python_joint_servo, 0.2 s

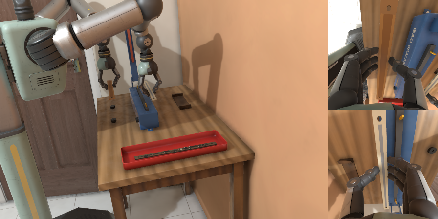R joints 110 19 -111 104 -71 14 13, 498 -65 125, 1 1 -100, -95 32 -1, 15, tips 0 -17 144, 23 16 146, 0 16 147, -23 16 147. L joints 125 34 -124 135 -60 11 -12, 380 153 135, 0 -1 -100, 95 -32 0, 21, tips 0 21 145, 23 -18 146, 0 -18 146, -23 -18 146. Torso joints 698. Base. Camera -81 -1224 554, 45 81 -38, 85 -52 -9
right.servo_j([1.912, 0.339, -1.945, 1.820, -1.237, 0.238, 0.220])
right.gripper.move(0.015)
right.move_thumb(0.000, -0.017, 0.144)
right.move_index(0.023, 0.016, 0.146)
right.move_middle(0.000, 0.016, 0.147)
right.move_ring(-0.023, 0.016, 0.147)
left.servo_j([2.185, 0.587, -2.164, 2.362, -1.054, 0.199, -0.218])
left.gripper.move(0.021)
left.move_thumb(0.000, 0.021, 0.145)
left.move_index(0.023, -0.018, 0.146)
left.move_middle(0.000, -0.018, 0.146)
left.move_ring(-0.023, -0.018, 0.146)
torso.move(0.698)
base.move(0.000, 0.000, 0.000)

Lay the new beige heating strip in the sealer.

right.servo_j([1.907, 0.345, -1.925, 1.882, -1.244, 0.227, 0.275])
right.gripper.move(0.001)
right.move_thumb(0.000, -0.006, 0.141)
right.move_index(0.023, 0.011, 0.144)
right.move_middle(0.000, 0.009, 0.144)
right.move_ring(-0.023, 0.009, 0.145)
left.gripper.move(0.006)
left.move_thumb(0.000, 0.010, 0.141)
left.move_index(0.023, -0.012, 0.144)
left.move_middle(0.000, -0.012, 0.144)
left.move_ring(-0.023, -0.013, 0.144)
